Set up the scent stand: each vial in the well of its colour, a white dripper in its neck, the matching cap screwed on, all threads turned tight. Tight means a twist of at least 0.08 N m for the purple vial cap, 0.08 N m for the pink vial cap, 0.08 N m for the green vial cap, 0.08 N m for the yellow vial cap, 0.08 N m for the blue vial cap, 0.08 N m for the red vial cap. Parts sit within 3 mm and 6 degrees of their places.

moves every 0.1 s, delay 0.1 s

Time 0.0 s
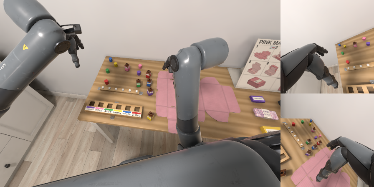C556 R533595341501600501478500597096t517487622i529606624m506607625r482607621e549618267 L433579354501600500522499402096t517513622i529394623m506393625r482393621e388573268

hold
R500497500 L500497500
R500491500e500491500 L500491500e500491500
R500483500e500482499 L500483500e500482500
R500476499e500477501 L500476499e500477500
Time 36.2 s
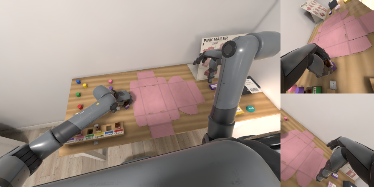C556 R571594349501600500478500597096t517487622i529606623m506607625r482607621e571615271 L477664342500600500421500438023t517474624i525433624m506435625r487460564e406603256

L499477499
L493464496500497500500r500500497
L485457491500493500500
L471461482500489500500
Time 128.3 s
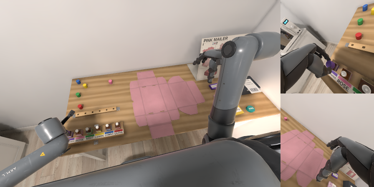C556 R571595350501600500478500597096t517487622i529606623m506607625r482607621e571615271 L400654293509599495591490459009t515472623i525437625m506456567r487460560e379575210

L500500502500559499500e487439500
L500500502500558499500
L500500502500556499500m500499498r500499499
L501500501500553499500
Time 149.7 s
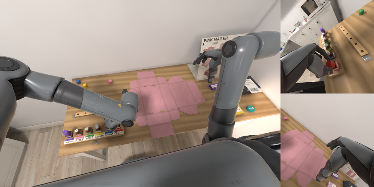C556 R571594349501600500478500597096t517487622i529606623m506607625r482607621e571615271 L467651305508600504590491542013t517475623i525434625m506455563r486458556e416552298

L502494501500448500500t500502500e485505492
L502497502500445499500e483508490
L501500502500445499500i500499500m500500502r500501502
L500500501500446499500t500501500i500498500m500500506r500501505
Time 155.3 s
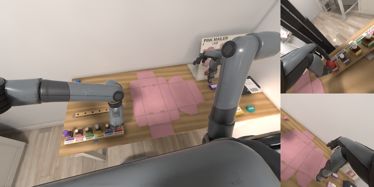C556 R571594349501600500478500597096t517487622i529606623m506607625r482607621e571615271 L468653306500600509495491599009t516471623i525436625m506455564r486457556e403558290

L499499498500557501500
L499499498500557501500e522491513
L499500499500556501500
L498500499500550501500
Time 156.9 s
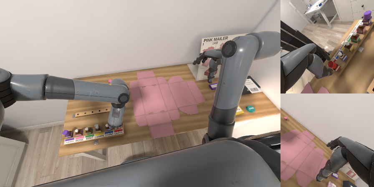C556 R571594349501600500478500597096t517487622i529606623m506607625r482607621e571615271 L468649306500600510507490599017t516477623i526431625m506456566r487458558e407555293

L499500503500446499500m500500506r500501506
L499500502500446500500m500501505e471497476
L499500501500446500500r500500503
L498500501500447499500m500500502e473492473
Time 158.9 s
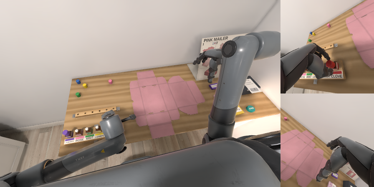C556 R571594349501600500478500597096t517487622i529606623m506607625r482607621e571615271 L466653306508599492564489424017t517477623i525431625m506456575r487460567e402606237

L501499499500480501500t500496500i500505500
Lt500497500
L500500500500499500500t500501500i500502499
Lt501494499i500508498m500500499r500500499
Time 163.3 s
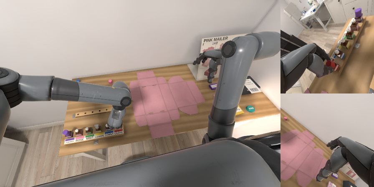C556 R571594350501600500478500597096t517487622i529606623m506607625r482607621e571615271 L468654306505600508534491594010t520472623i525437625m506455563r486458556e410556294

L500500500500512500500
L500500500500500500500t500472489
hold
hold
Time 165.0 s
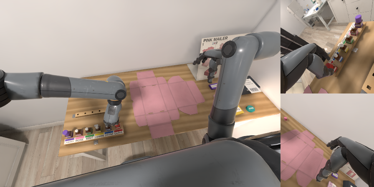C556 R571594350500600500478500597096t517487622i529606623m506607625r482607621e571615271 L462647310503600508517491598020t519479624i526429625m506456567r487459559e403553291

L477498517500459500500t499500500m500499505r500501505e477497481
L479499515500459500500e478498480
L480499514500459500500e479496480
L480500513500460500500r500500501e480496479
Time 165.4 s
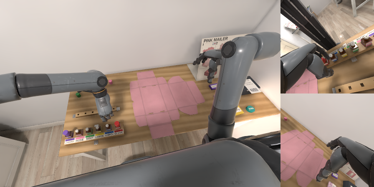C556 R571595349501600500478500597096t517487622i529606623m506607625r482607621e571615270 L452647317498600509457491590021t517480624i526428625m506456574r487460566e393552283

L481500514500459500500e482495480
L482500513500459500500e483495479
L482500512500459500500e484493479
L483500512500460500500e486492480
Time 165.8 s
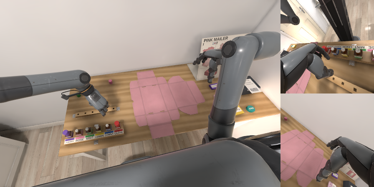C556 R571594349501600500478500597096t517487622i529606623m506607625r482607621e571615271 L444647323493600505413491548022t517480624i526428625m506456575r487460567e386549274

L483501512500460500500e487492480
L482501512500459500500e489488483
L482502512500459500500
L483501512500460501500
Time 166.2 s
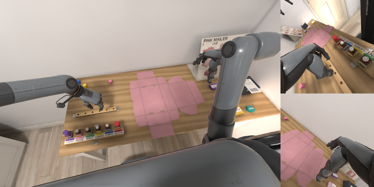C556 R571595350501600500478500597096t517487622i529606623m506607625r482607621e571615271 L436647328491600499401491489022t517480624i526428625m506456575r487460567e380545267

L484501511501462501500
L487501510501465500500e494497488
Re500500499 L488501509500466499500e490518479
Re501500500 L485502510500463499500e489530473
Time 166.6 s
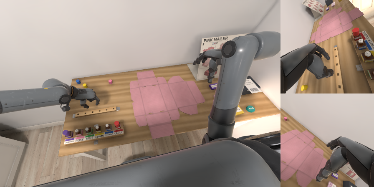C556 R571594349501600500478500597096t517487622i529606623m506607625r482607621e571615271 L429648333492599494422490438022t517480624i526428625m506456575r487460567e378542262

L482503511501460500500
L481502512501459501500
L482503512500459501500
L483503513500459501500
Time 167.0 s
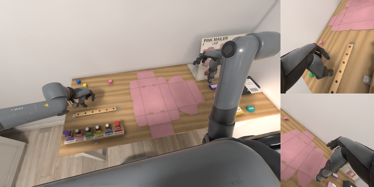C556 R571594350501600500478500597096t517487622i529606623m506607625r482607621e572615271 L422649337497599490468490406022t517480624i526428625m506456575r487460567e375553252

L482503513501458501500
L481503512501458500500e506517507
L480504512500458500500
L480504513500458501500
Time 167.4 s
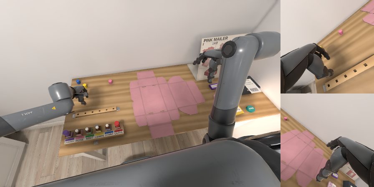C556 R571594349501600500478500597096t517487622i529606623m506607625r482607621e571615271 L415650342504599490528489405022t517480624i526428625m506456575r487460567e376562252

L481505513500458501500
L481506513500458500500
L480506513500459500500e517516523
L478507514499459501500e520514526
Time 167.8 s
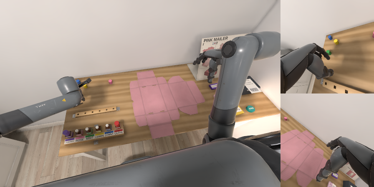C556 R571594349501600500478500597096t517487622i529606623m506607625r482607621e571615271 L406652348509599494579489439022t517480624i526428625m506456575r487460567e382570259

L477509515499459501500e524515527
L477512516500459500500e528516528
L478513515500463500500e530514527
L482514512500471500500e529511525
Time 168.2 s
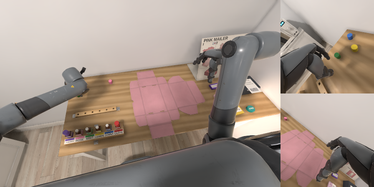C556 R571594349501600500478500597096t517487622i529606623m506607625r482607621e571615271 L396656355511599500599489496022t517480624i526428625m506456575r487460567e392577270

L487511508500481501500
L494505504500491501500
hold
hold
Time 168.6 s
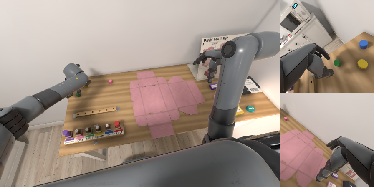C556 R571594349501600500478500597096t517487622i529606623m506607625r482607621e571615270 L391660359511599502596489526022t517480624i526428625m506456575r487460567e401580278

L500500499
hold
hold
hold
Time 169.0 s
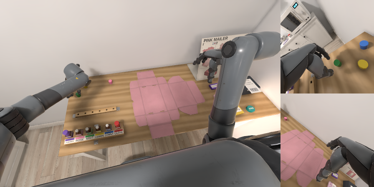C556 R571594349501600500478500597096t517487622i529606623m506607625r482607621e571615271 L391660359510599503596489526022t517480624i526428625m506456575r487460567e401580278

hold
Le502504498
Le506513495
L500501500e510520493
Le513522493
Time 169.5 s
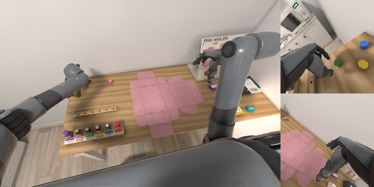C556 R571595350501600500478500597096t517487622i529606623m506607625r482607621e571615271 L391660359511599503596489526022t517480624i526428625m506456575r487460567e402582277

Le516521494
Le518520495
Le519518496
L500500499e520516497
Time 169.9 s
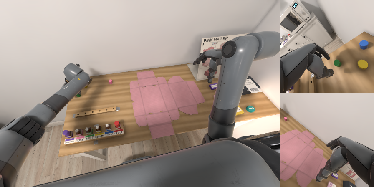C556 R571594349501600500478500597096t517487622i529606623m506607625r482607621e571615271 L391660359511599503596489526022t517480624i526428625m506456575r487460567e408591275

Le520514498
Le521512500
Le520510501
hold
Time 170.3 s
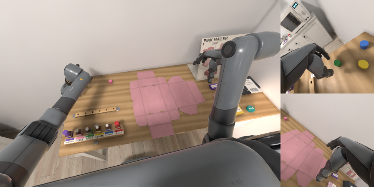C556 R571594349501600500478500597096t517487622i529606623m506607625r482607621e571615271 L391660359511599503596489526022t517480624i526428625m506456575r487460567e417597274

hold
hold
L498508506
L497516512t500497500i500502500
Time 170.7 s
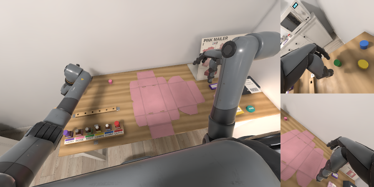C556 R571594349501600500478500597096t517487622i529606623m506607625r482607621e571615271 L391660359511599503596489526022t517480624i526428625m506456575r487460567e420599274

L498519512t500495500i500505500
L499518509t500495500
L499510504t500496500i500505500
L499502501t500496500i500505500
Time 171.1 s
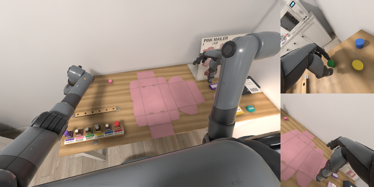C556 R571594349501600500478500597096t517487622i529606623m506607625r482607621e571615270 L390668363511599502596489526016t517476624i525432625m506456575r487460567e425593282

Lt500496500i500505500
Lt500499500i500502500
Lt501494498i500506498m500500499r500500499
Lt501487497i499512496m500500497r500500497
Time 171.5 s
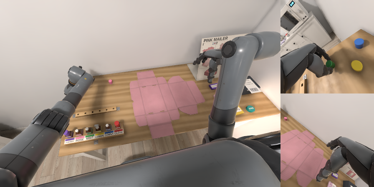C556 R571594350501600500478500597096t517487622i529606623m506607625r482607621e571615271 L389669364510599503596489526012t517474624i525435625m506456575r487460567e425593283

Lt502482495i499517494
Lm500500497r500500497
L500498499t503483495i498518494m500500497r500500497
L501490499500501500500m500500497
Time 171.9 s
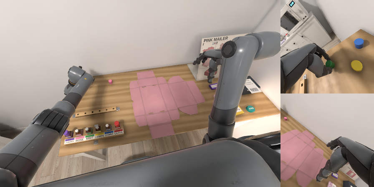C556 R571594349501600500478500597096t517487622i529606623m506607625r482607621e571615271 L389669363510599503596489526009t515472623i525436625m506456572r487460564e425593283

L502481498500503500500t504483495m500500497r500500497
L507474489500508500500m500500497r500500497e490522473
L510469480500513500500e489528462
L514469470500518501500t505483495m500500497r500499497
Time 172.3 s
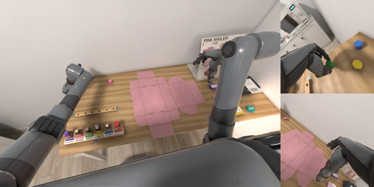C556 R571595349501600500478500597096t517487622i529606623m506607625r482607621e571615270 L391662361511599502597489520009t515471623i525436625m506456568r487459560e422598276

L520474462500522501500
L525480455499527501500
L528484452499530501500m500499498r500499499
L529488450499532500500e482509435
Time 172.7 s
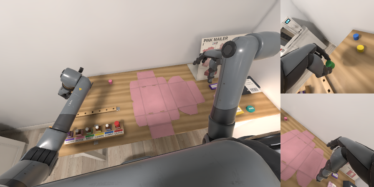C556 R571595349501600500478500597096t517487622i529606623m506607625r482607621e571615271 L399650346509600500599491488009t516471623i525436625m506456565r487459557e416609253

L529492449500533500500e480501435
L530494448500533500500e481494434
L530496449500531500500e484488437
L530498449499529500500e486482440
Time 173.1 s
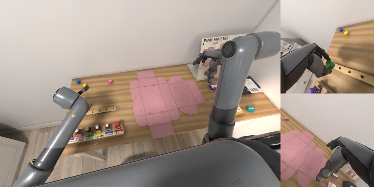C556 R571594349501600500478500597096t517487622i529606623m506607625r482607621e571615271 L411645325507600496583492444009t516471623i525436625m506455564r486458557e409611225

L529500450499526500500e488478443
L526503455500520500500e491477451
L519507467500513499500
L512508480499507499500
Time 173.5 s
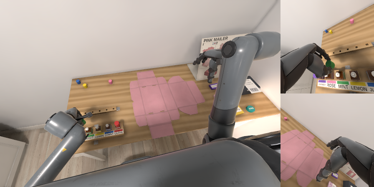C556 R571594350501600500478500597096t517487622i529606623m506607625r482607621e571615271 L423645304504600495557493418009t516471623i525436625m506455564r486458557e404602201

L505505492
L501502499
hold
hold
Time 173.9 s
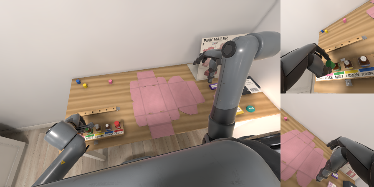C556 R571594349501600500478500597096t517487622i529606623m506607625r482607621e571615271 L426647298504600494551492415009t516471623i525436625m506455564r486458557e403599196

L500500500501500500500
L500502500503500499500
L501504500504500499500t506483495i499518493r500499500
L500505500
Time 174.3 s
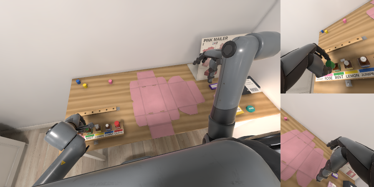C556 R571594349501600500478500597096t517487622i529606623m506607625r482607621e571615271 L426647299505600496551494414009t516471623i525436625m506455564r486458557e404599195

L500505500
L500506500
L500506500
L500506500
